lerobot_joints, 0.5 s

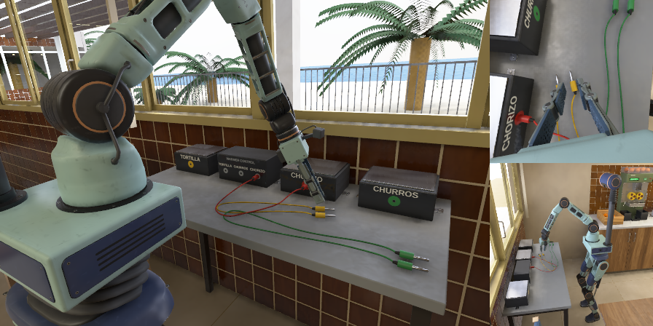R joints 14 45 3 107 -60 28 114, 527 -208 877, 12 -41 -91, -95 -31 1, 28. Torso joints 420. Base. Camera -241 -444 1238, 81 50 -31, 51 -86 -6
{"j1.pos": 14.3, "j2.pos": 45.1, "j3.pos": 3.4, "j4.pos": 107.1, "j5.pos": -60.4, "j6.pos": 28.1, "j7.pos": 114.3, "grip.pos": 20, "t1.pos": 419.6, "forward.pos": 0.0, "left.pos": 0.0, "turn_left.pos": 0.0}

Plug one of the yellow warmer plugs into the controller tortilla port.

{"j1.pos": 10.4, "j2.pos": 51.5, "j3.pos": -1.5, "j4.pos": 105.5, "j5.pos": -64.4, "j6.pos": 23.2, "j7.pos": 120.9, "grip.pos": 20, "t1.pos": 419.8, "forward.pos": 0.2, "left.pos": 0.0, "turn_left.pos": 0.0}
